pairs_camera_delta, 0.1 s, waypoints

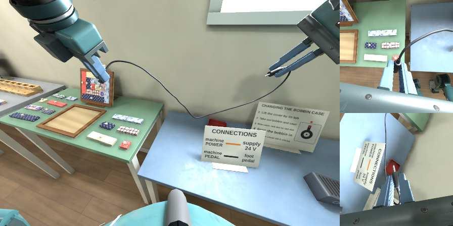R 286 -115 298, -30 40 87, -38 -88 28, 12. L -177 -98 291, 0 41 91, 87 45 -21, 12. Base. Head 3 38. Camera 529, 0 -79 -61

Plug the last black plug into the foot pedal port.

R: position x=+21 y=+8 z=-8 rotation rx=-0.1 ry=+0.2 rz=-0.3 grip=-12 | L: position x=+4 y=-15 z=-20 rotation rx=+0.5 ry=+0.4 rz=+0.2 grip=-12 | base forward=+0 left=-1 turn_left=+0.0 | head pan=-0.2 tilt=+0.0
